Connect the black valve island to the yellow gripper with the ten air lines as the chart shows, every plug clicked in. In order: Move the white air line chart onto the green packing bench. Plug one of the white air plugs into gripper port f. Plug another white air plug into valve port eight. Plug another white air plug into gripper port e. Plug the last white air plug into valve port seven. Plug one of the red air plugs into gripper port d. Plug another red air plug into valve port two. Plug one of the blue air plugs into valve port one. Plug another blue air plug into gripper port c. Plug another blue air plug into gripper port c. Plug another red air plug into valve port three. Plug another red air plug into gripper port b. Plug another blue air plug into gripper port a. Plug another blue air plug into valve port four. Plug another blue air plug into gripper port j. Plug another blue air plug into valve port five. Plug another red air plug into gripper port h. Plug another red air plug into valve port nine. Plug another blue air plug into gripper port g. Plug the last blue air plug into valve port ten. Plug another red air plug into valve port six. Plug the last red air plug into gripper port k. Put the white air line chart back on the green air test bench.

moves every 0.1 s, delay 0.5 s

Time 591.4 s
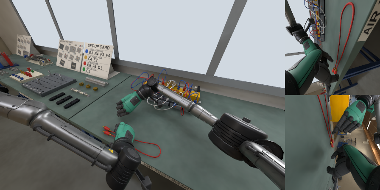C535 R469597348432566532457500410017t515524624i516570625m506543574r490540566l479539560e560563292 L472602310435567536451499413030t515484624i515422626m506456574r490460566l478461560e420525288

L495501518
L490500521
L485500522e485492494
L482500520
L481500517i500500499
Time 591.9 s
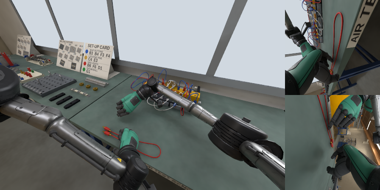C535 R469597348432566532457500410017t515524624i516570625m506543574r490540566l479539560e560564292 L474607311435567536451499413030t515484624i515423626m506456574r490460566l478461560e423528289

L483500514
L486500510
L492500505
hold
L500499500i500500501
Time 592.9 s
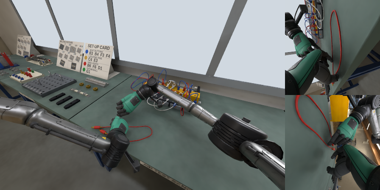C535 R469597349432566532457500410017t515524624i516570625m506543574r490540566l479539560e560564292 L463607324435567535451499413030t515484624i515423625m506456574r490460566l478461560e412525284

R499481498500498500500 L500495499
R497466496500496500500 L499491498i500505500
R496456494500493500500 L500488497t500496500i500504500
R494453492500490500500e489476509 L503484495e500489498
R491459489500487499500e483475508 L506480492500499500500t500499500i500499500
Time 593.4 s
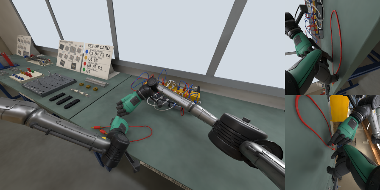C535 R469596348432567531458500409017t515524624i516570625m506543574r490540566l479539560e560563292 L463607324435567535451499413028t515483624i515424625m506456574r490460566l478461560e412525284

R487476483500483499500e474482505 L509477490t500495499i500505499m500500499r500500499l500500499
R484495478499478500500e466488501 L511474488500499500500t500499500i500501500m500501500r499500500l501500500
R484515477499476500500e459494498 L511475488500498500500t500497500i500503500m500500499
R486526479500477500500e457495496 L510477490t501492499i501507499m500500498r500500498l500500498
R491526484500482500500e466495495 L508482495t500499500i500501500m500499500r501500500l500501500
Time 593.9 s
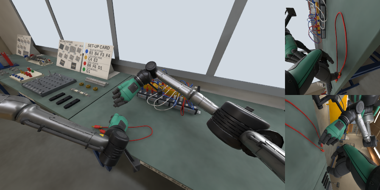C535 R467577345429567523469500405017t515524624i516570625m506543574r490540566l479539560e558555295 L463600322435567535451499413019t515478624i515430625m506456574r490460566l478461560e411521283

R496519489500488500500e478496496 L505488498t499502501i499498501l500500501
R499510495e489498498 Lt499505501i499495501m500500502r500500501l500500501
L501498500
hold
hold
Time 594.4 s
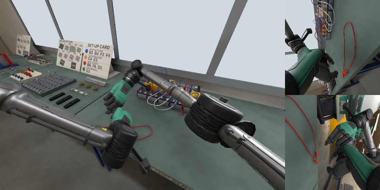C535 R460580333426566493508499400017t515524624i516570625m506543574r490540566l479539560e540549295 L469587317434567534453500412011t516471624i516435625m506457572r490460565l479461559e413515282

B501501501
B505509500
B512521499
R497501501 B518532499
B520535500
B516529500
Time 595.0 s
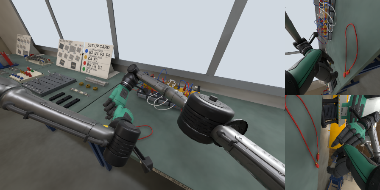C535 R459584331426566488515499401017t515524624i516570625m506543574r490540566l479539560e534548294 L470585316434567534454499411017t515476624i515431625m506457574r490460566l478461560e414513282

B509515500
hold
hold
hold
hold
